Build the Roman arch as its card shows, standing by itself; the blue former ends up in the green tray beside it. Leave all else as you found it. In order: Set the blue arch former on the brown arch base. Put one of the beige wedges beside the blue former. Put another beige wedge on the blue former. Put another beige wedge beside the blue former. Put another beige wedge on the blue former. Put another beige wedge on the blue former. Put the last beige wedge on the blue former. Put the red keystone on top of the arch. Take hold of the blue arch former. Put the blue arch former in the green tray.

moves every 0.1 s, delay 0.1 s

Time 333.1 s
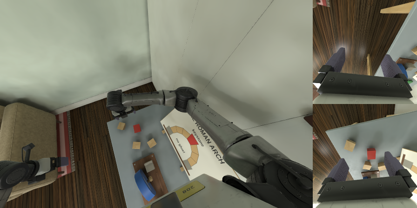C566 R450654303500600500592500539094e531613309 L375646235500600500592500539094e374602153

hold
R500499500 L500499500
R500495500e500495500 L500495500e500495500
R500489500e500489500 L500489500e500489500
R500484500e500484500 L500484500e500484500
R500480500e500481500 L500480500e500481500
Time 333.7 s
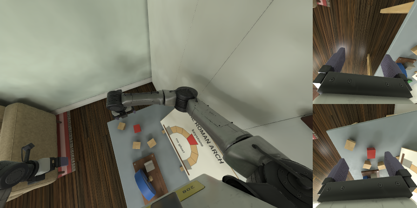C566 R450652303500600500592500539094e531610309 L375644235500600500592500539094e374599153

R500476500e500478501 L500476500e499478500
R500475500e499478501 L500475500e499477500
R500478500e500479500 L500478500e500479500
R500478500e500479500 L500479500e500479500
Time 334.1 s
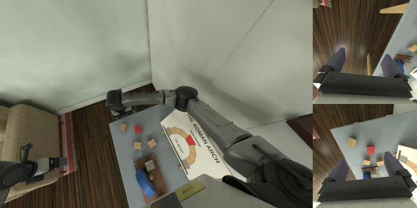C566 R454650301500600500592500539094e535610306 L379643233500600500592500539094e377599151

R500480500e500479500 L500480500e500480500
R499480500e500480500 L500480500e500480500
R500481500e500480500 L500481500e500480500
R500480500e500480500 L500480500e500479500
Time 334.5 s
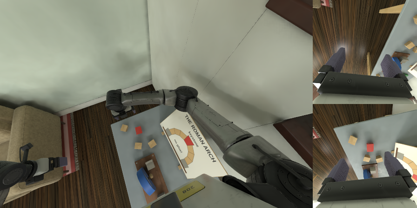C566 R450650301500600500592500538094e532610306 L375643233500600500592500538094e372599152

R500480500e500480500 L500480500e500480500
R500481500e500481500 L500481500e500481500
R500482500e500481500 L500482500e500482500
R500480500e500480500 L500480500e500480500
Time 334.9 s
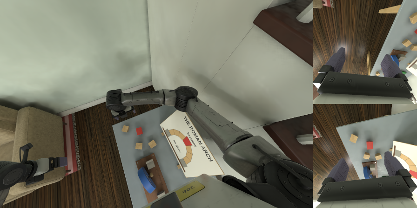C566 R451650301500600500592500539094e533609307 L377643233500600500592500539094e375599151

R500479500e500479500 L500479500e500479500
R500479500e500479500 L500479500e500479500
R500480500e500480500 L500480500e500480500
R500481500e500481500 L500481500e500481500
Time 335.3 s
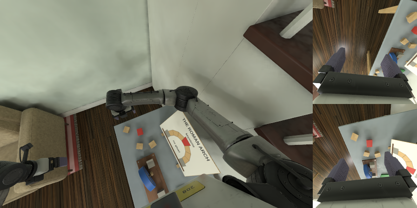C566 R455651300500600500592500540094e536610307 L381643231500600500592500540094e380599149

R500482500e500481499 L500482500e500481500
R500480500e500480499 L500480500e500480500
R500479500e500479500 L500479500e500479500
R500480500e500479500 L500480500e500480500
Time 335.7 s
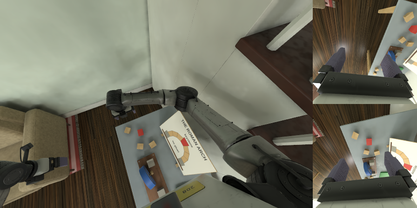C566 R457650301500600500591500541094e538610308 L384642230500600500591500541094e384599149

R500483500e500480499 L500483500e501481500
R500487500e500484499 L500487500e501484500
R500493500e500491499 L500493500e501491500
hold
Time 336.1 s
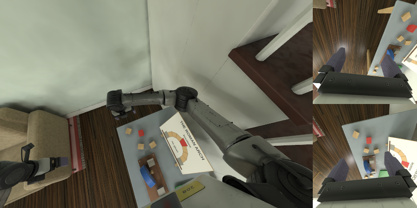C566 R454655300500600500592500540094e535614305 L379648231500600500592500540094e378604149

hold
hold
hold
L500499500
B500500501
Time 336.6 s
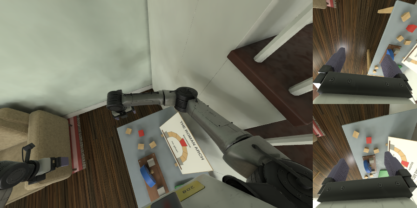C566 R454654301500600500592500540094e536613307 L380646232500600500592500540094e379602150

B500500505
B501500511
B501500517
B501500523
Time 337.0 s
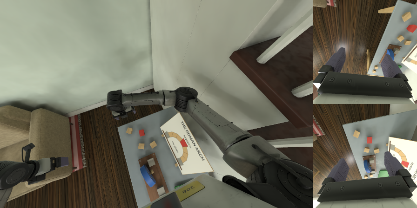C566 R453654300500600500591500541094e534613307 L380646230500600500591500541094e380602149

B501500530
B502500536
B502500542
B503500548
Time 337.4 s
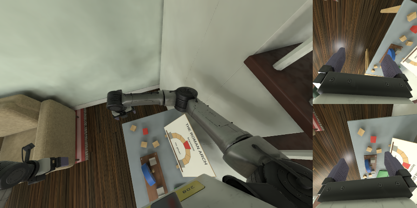C566 R450653300500600500591500542094e532612308 L378646229500600500591500542094e380602147

B503499553
B503499558
B504500562
B504499566
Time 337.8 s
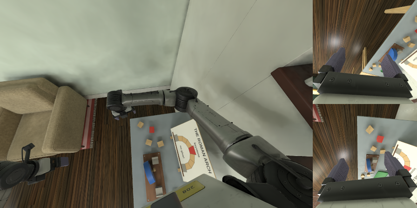C565 R449652300500600500590500543094e530611309 L378645228500600500590500543094e381601146

B504498571
B505498574
B505498577
B505498580
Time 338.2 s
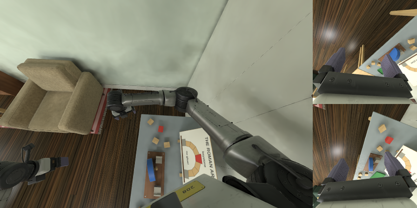C566 R447653298500600500590500544094e528612307 L376646226500600500590500544094e379602144

B505497582
B505496584
B505496585
B505496586
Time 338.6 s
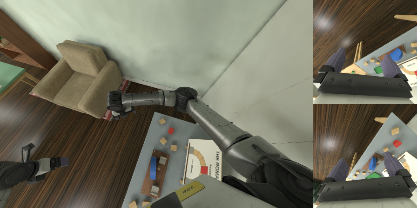C566 R448652301500600500591500542094e533611308 L376644230500600500591500542094e376601152

B504496586
B504496585
B504496584
B503495584
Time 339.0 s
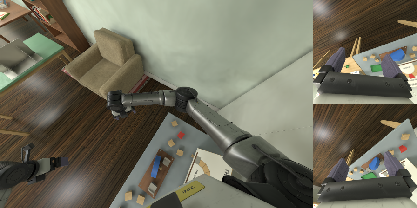C565 R447651307500600500591500542094e532610314 L375643236500600500591500542094e375599158

B502495582
B503495580
B503495577
B501495574
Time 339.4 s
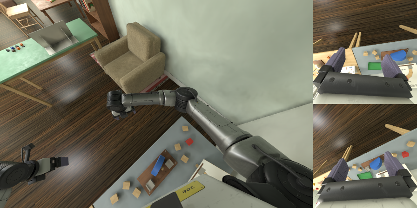C566 R446652298500600500589500545094e527611308 L376644225500600500589500545094e380601143

B501496570
B501497566
B501497562
B501497557
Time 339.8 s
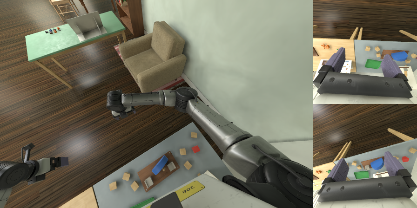C566 R450654296500600500590500544094e531613305 L380647223500600500590500544094e383603142

B500497553
B499497547
R500500499 B500497542
B501498536
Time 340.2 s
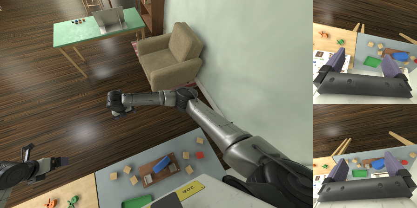C566 R449654298500600500590500543094e530613306 L377646226500600500590500543094e379603145

B500499529
B499499523
B500499517
B500499511
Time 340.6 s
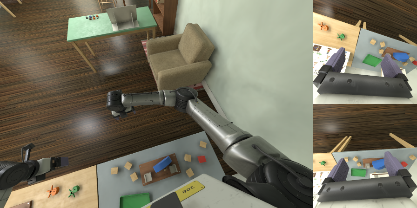C566 R453654300500600500591500541094e534613307 L380646231500600500591500541094e380602149

hold
hold
hold
hold
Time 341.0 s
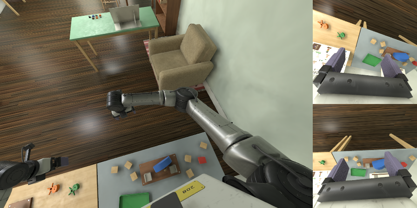C566 R456655302500600500592500539094e537614307 L381647234500600500592500539094e379603152

hold
R508506489500499500470
R517513478500496500500
R526520468500489500500
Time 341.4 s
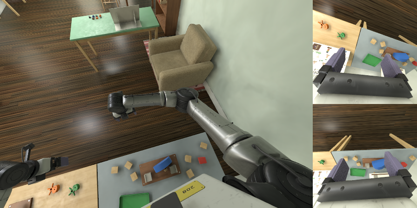C566 R458656298500600500592500540094e538615306 L381647234500600500592500539094e379604152

R530523464500483500500
R530523463500479500500
R528522464500476499500
R526521466499475499500e516506499
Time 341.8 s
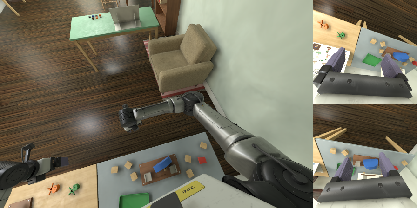C566 R471667281500600501575500566064e550623304 L381647233500600500592500539094e379603152

R526521467499475500500
R527520467500475500500
R527521466500475500500
R526521466500475500500
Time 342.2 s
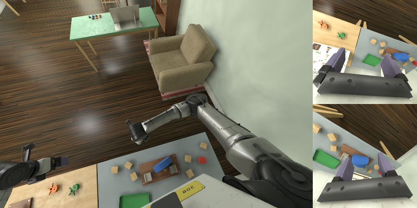C566 R482675269500600500549500587064e555625304 L381647233500600500592500539094e379604152

R527521467500475499500
R527522467499475499500
R527522467499475500500e505506496
R526522467500475500500e502506496
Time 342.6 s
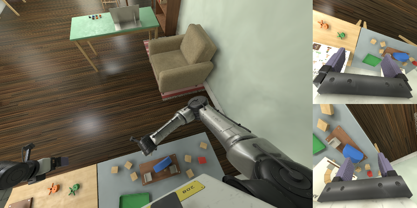C566 R494686252500600500509500600064e560630301 L381647233500600500592500539094e379604152

R526522467500476500500e500507494
R526523466500476500500
R526523467500475500500
R527526467500476499500
